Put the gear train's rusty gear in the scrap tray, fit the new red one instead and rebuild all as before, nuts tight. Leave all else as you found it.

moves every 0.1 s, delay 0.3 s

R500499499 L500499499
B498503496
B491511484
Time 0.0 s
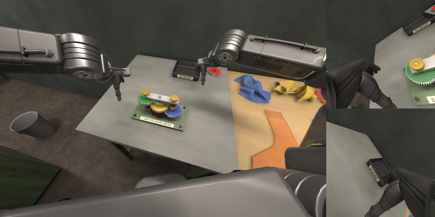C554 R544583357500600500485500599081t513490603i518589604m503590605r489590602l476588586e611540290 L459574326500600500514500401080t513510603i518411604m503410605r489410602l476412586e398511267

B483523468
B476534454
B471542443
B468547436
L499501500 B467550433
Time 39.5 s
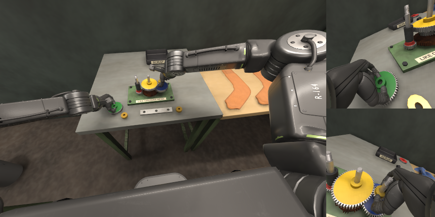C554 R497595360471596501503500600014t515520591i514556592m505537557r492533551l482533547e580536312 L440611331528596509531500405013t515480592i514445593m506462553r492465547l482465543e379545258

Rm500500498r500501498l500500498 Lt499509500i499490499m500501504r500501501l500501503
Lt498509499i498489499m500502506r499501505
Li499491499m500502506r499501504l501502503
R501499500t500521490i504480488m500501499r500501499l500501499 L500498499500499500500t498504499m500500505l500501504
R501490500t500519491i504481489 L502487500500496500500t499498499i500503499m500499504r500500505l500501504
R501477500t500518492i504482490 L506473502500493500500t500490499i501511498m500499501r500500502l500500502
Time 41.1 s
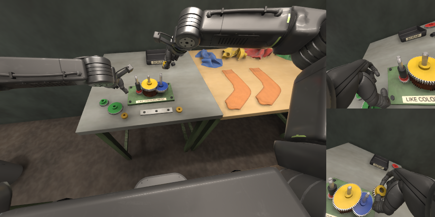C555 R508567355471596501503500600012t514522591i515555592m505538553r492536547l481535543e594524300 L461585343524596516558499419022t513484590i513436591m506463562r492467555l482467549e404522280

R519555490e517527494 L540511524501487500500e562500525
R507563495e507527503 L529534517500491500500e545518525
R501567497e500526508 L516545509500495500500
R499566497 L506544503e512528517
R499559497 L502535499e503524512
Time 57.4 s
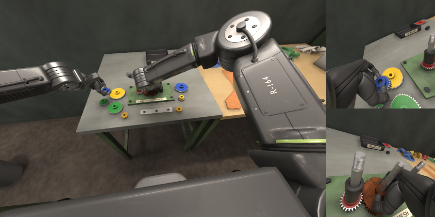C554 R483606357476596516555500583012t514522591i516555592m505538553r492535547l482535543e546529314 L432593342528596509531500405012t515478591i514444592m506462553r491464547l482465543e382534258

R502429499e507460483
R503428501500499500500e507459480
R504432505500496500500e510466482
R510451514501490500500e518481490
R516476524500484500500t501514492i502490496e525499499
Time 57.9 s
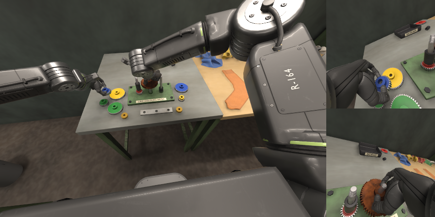C554 R483585357476596516555500583012t515521592i516554592m505538553r491536547l482535543e550515309 L432593342528596509531500405012t515478591i514444592m506462553r491464547l482465543e381534257

R519499530500479500500t501512496e530515507
R517508528500481500500t498495505i498505506m500499510r500498509l501497507e527520509
Ri499504504 L501499499
R505502506501495501500t499497502i499506503m500500507r500499507
Ri499503502m500500502
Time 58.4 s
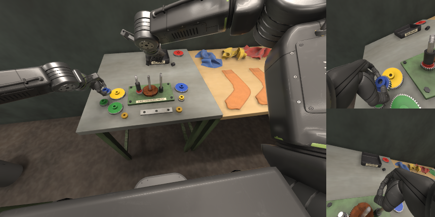C554 R488571365473596511539500592000t516534587i517542588m505538553r491536547l482535543e560514308 L432593342528596509531500405012t515478591i514444592m506462553r491464547l482465543e381534257

Rm500500501
hold
R501497498500501500500t500496501i500504500
R499491496500506500500t499490501i499510500
R496488489500511500500t498485500i498514499
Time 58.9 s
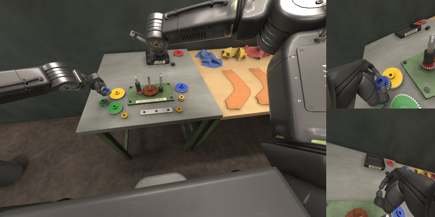C554 R489572368472596510532500595000t515531590i515548592m505536562r491534555l482532550e562515308 L432593342528596509531500405012t515478591i514444592m506462553r491464547l482465543e381534257

R489495477500517500500t498488500i498512499
R484509469500519500500t499493500
R485531470500516500500t500497500e469504503
R489550478500511500500i500501500e473515508
R495563488e479524512
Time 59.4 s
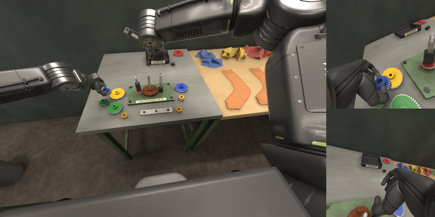C554 R486571362474595514547500588021t513516591i514563591m505536563r491534555l482532550e556513307 L432593342528596509531500405012t515478591i514444592m506462553r491464547l482465543e381534257

R499565494e483529513
R501559497
R501550498
R501538498500500500500
R501526499t500504500i500496500
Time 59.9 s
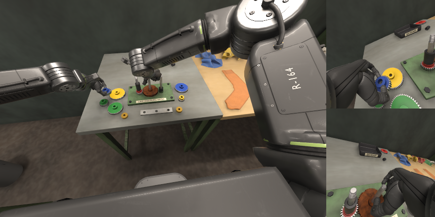C554 R483595357475596517556500583023t513515591i514564591m505536563r491534555l482532550e547521311 L433594342528596509531500405012t515478591i514444592m506462553r491464547l482465543e381534257

R502515499t501505500
Ri501495500
Ri500495500
hold
R501502501t499502501i500496501
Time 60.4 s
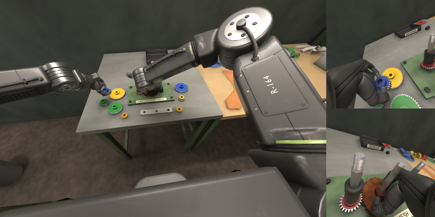C554 R483606357475596517556500583018t514518590i514560591m505536563r491534555l482532550e545528314 L432593342528596509531500405012t515478591i514444592m506462553r491464547l482465543e381534258

Rt499503501i500496501
Ri500498501
Rt500504499i501496498m500500499
Rt500513496i502488494m500500498r500500498l500501498
Rt502519492i504482489m500500497l501500498
Rt501520491i504481488m500500497r500500498l501500498
Rt502521491i505479488m500500497r500500498l501500498
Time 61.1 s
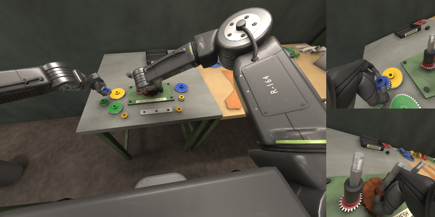C554 R483606357475596517556500583012t515521590i515555591m505536561r491534554l482533549e545528314 L432593342528596509531500405012t515478591i514444592m506462553r491464547l482465543e381534258

R501498500m500500497r500500498
R501493500r500500498l500500498
R501485500t502521490m500500497r500500498l500500498
R501477500e502487496
R501471499t502522488i505480486m500500498r500500498l500501498e503482494
R501471499m500500498r500501498
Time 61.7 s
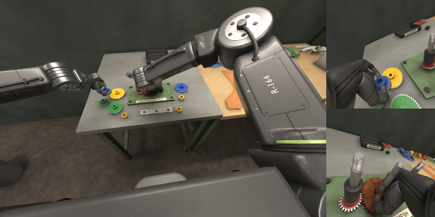C555 R483605357476596516556500583012t514521591i514554592m505537557r492534551l482533546e546527313 L432594342528596509531500405012t515478591i514444592m506462553r491464547l482465543e381534257

R501478499
R501485499
Rm500501499r500501499l500501499
hold
hold
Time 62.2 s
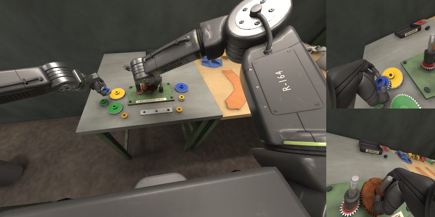C554 R483596357476596517556500583012t514521592i514554593m505537554r492535549l482534544e547522311 L432593342528596509531500405012t515478591i514444592m506462553r491464547l482465543e381534257

hold
R501486499r500501499
R501473499
R501462499
R502456500
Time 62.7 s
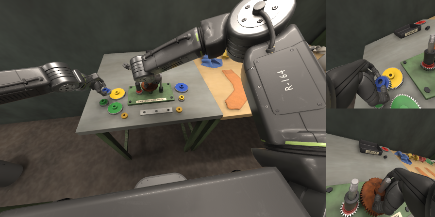C555 R483595357476596516556500583012t514521592i514554593m505538553r492535548l482535543e547521311 L432594342528596509531500405012t515478591i514444592m506462553r491464547l482465543e381534257

R502453500e506481491
R504451503500498500500e506477488
R510455516500492500500e514482490
R517463528500485500500e523492495
R523476537500480500500e530505502
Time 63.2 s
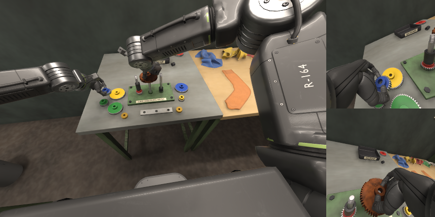C554 R484578357476596516555500583012t514521592i514554593m505538553r492536547l482535543e551513308 L433594342528596509531500405012t515478591i514444592m506462553r491464547l482465543e381534257

R525488541500478500500e531514506
R524499539501477500500e528520508
R522506535501476500500e524523509
R519513530501476500500e521526509
R517519525501476501500e518528510
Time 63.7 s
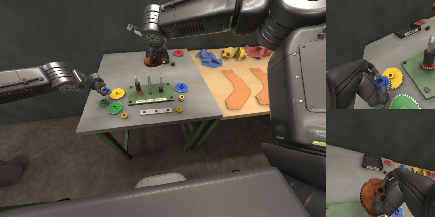C555 R491569372473596508531501595012t514521592i514554593m505538553r492536547l482535543e561514308 L432594342528596509531500405012t515478591i514444592m506462553r491464547l482465543e381534257

R514526520501476501500e515531510
R511531516501476501500e512533510
R507537511501476500500e508536510
R505541507501477500500e506537509
R503541502500480500500e503536508
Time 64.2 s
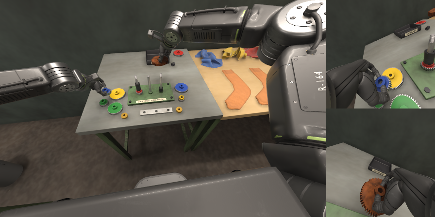C555 R497578382471596498496500600012t514521592i514554593m505538553r492536547l482535543e569526311 L432594341528596509531500405012t515478591i514444592m506462553r491464547l482465543e381534257

R502535500500483501500e501532507
R501523498
hold
Rt504522487
R501498498
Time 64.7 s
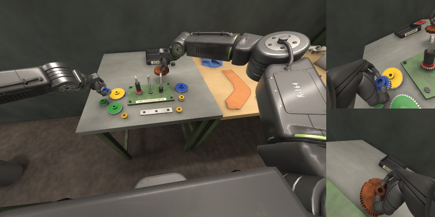C555 R498595384472596490468500595012t514521592i514554593m505538553r492536547l482535543e571539314 L432594341528596509531500405012t515478591i514444592m506462553r491464547l482465543e381534257

hold
hold
B502500500
B508500500
B517500500
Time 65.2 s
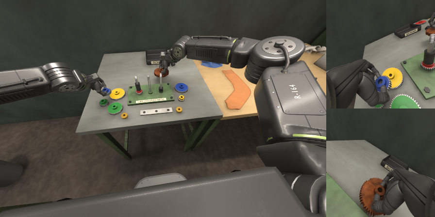C555 R498595384472596490467500595012t516521592i514554593m505538553r492536547l482535543e572540314 L432594341528596509531500405012t515478591i514444592m506462553r491464547l482465543e381534257

B526500500
B534500499
B541500499
B546501499
B550501500
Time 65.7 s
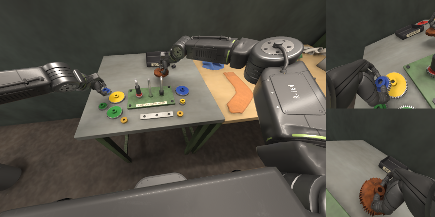C554 R498595385472596490467500595012t517522592i514554593m505538553r492536547l482535543e571540315 L432594342528596509531500405012t515478591i514444592m506462553r491464547l482465543e381534258

B552500500
B553500499
B552500499
Rt500522487 B550501499
B547501500
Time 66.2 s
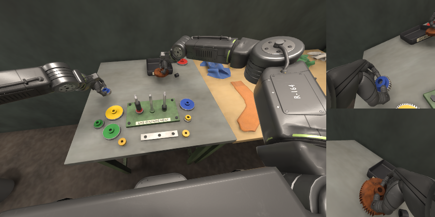C555 R498595384472596490467500595012t517522592i514554593m505538553r492536547l482535543e572540314 L432594342528596509531500405012t515478591i514444592m506462553r491464547l482465543e381534257

B542500500
B535500500
B527500499
B518500499
B510500500
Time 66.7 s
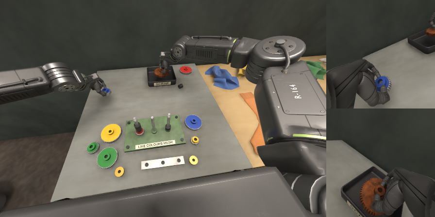C555 R498595384472596490467500595012t515522592i514555593m505538553r492536547l482535543e572539312 L432594341528596509531500405012t515478591i514444592m506462553r491464547l482465543e381534254

hold
hold
hold
hold
hold
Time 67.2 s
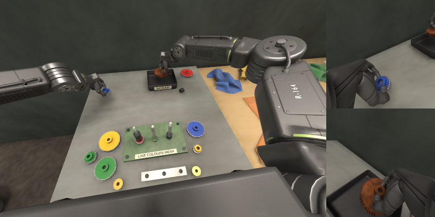C555 R498595384472596490467500595012t515522592i514555593m505538553r492536547l482535543e572539314 L432593341528596509531500405012t515478591i514444592m506462553r491464547l482465543e381534257

R500509498
R500520496
R501530496
R501533497
R501529498
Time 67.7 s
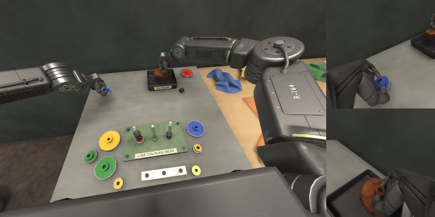C555 R498600384472596490467500595012t515522592i514555593m505538553r492536547l482535543e571541314 L432594341528596509531500405012t515478591i514444592m506462553r491464547l482465543e381534257

R500522498t500517492i503484491
R501513498t500506497i501494497
Rt500499500i500501500
R501503498i500501500
R501502499t500497500i500502500
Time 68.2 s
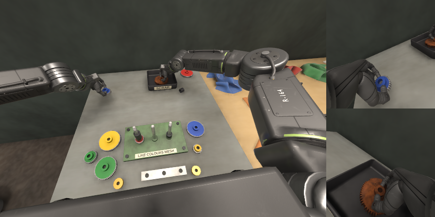C555 R498610384472595490467500595012t515522592i514555593m505538553r492536547l482535543e570547315 L432594341528596509531500405012t515478591i514444592m506462553r491464547l482465543e381534257

Rt500497500i500502500
R501500499t499493500i499507500m500500501r500499501l500500501
R501488498500499500500t498491501i499510500m500499505r500500503l500499503e500494500
R504476496499498502500t497491499i498510499m500500505r500499503e506488498
R518472489498496506500t498498499i499504499m500500505r500499506l501499504
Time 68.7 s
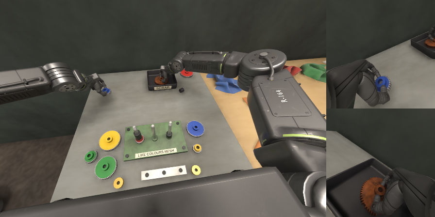C554 R498610384472596491468500595017t515519591i514558592m505538553r492536547l482535543e570548316 L432594342528596509531500405012t515478591i514444592m506462553r491464547l482465543e381534257

R536477481496494511500t500502499i500499499m500500505l501499503
R550488474495492513500t501503500r500499504l501499503
R558497470494491514500i500498500
R561502468493491514500m500500501
R560504468493491514500t500501500m500500501r500500501l500500501
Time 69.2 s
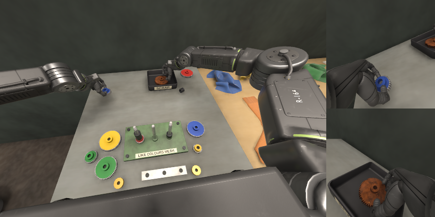C554 R507602379464592485462500592025t513513590i513565591m505537561r492534554l482533548e584546311 L432594342528596509531500405012t515478591i514444592m506462553r491464547l482465543e381534257

R553506471494492512500 Lt500486494i503515492
R543508476495493511500
R527507484496495507500
hold
hold
